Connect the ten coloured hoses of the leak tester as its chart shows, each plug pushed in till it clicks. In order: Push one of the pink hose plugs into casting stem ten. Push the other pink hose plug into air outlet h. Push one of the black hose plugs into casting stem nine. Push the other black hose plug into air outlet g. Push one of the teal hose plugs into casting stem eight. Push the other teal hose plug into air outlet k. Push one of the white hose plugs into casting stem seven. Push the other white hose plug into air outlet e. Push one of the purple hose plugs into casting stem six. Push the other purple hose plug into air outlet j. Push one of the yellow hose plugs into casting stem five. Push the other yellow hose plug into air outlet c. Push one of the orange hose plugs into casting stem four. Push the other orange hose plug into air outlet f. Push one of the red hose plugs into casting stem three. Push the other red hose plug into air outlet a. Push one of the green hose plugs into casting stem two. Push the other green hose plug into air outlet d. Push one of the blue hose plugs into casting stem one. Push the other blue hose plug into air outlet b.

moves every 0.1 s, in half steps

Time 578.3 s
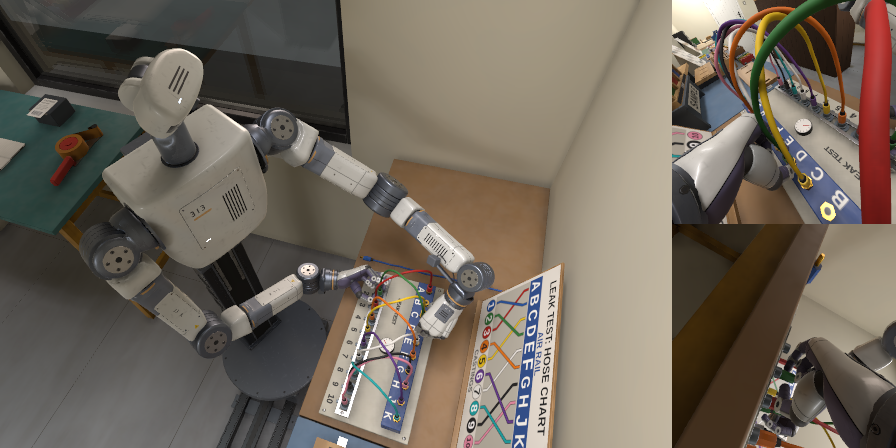C554 R513792396575517436566489574012t514529605i517568608m507544565r490542557l478541552e400761358 L536784368475596516560502580010t515471624i516436625m507455565r490458558l478460553e517734441

R473490522i500500499m500499507r500499503l501499503 L531478480500498500500m499501507r500503504l501501505
R457482531505500504500m499500505r500500506l501499506 L540468482499484502500r500502504
R448478529506500508500i500499500 L539468495497470503500m500499504l501501504
R454474510514500518500i500499500m500500502r500500504e461508487 L535468512496458505500i500502500m500500502r500500502l500500502
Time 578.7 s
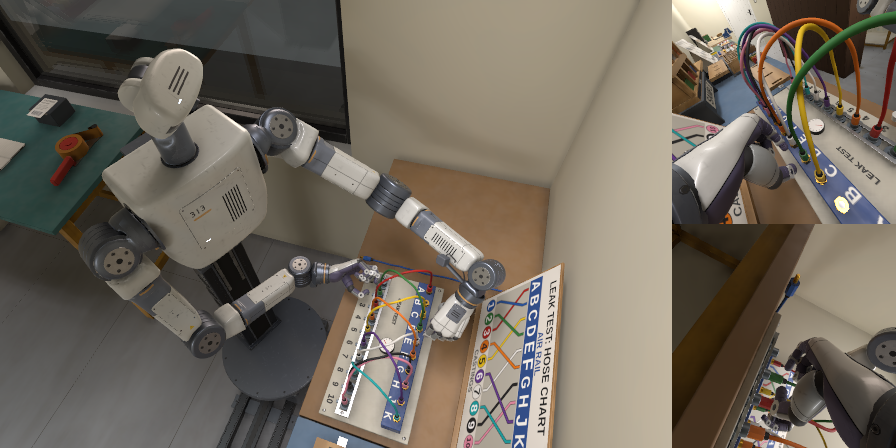C554 R505789400575520437566489574014t517527607i517568607m506543573r490540564l479539558e394763359 L543778365473595513552503585011t515471625i515433626m506456571r490461563l479461558e519730438

R467472487520500526500r500500502e468502469 L530470521496452505500m500500502r500500502
R477470469526500531500m500500501e479498457 L526470525498450506500l500500501
R478470465528500532500e488492453 L526472531498448506500m500500502r500499501
R478472465526498531500 L530474553498448506500r500499501
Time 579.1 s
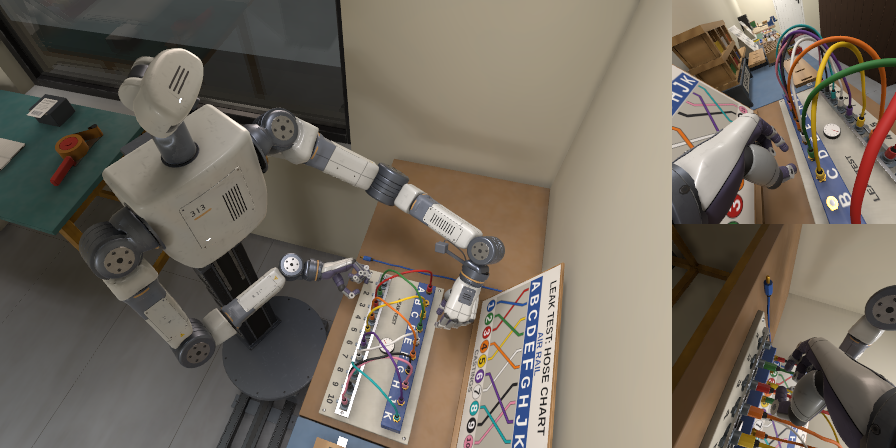C554 R499785397569543442568490573014t517527607i517567608m506543574r490540566l479539559e389763352 L548772369467594501521506598010t515471625i515435626m506457573r490461565l478461560e518733451

R478472465526498531500 L535476581498450506500e487502614
R477476466526498534500 L537482612498458506500
R479474466526500534500 L534486631496464505500
R478478465526500534500 L523492640494474498500
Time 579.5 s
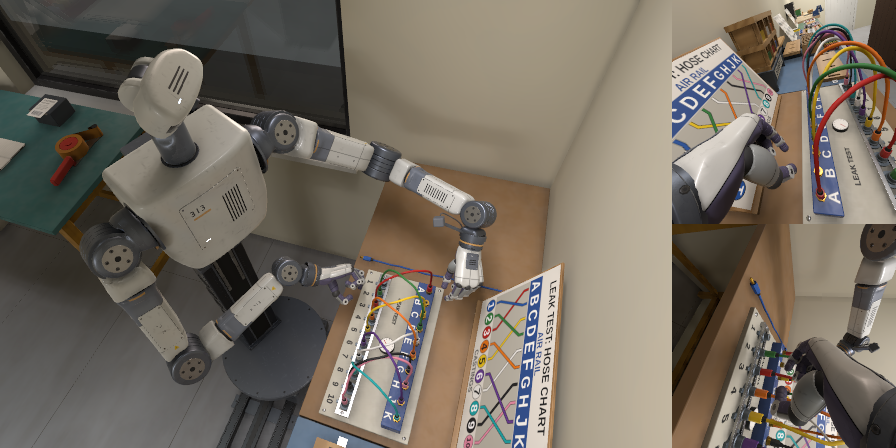C554 R494780390557566452569493572014t517527607i517567608m506543574r490540566l479539559e390759340 L555768389465593489491508599010t515471625i515435626m506457574r490460566l478461560e515733475

R479478463528500532500 L503494639491486492500
R478480462528498532500 L470498615487506481500
R479482463526498534500 L440504589485522471500
R478486465526498534500 L422508562485532468500
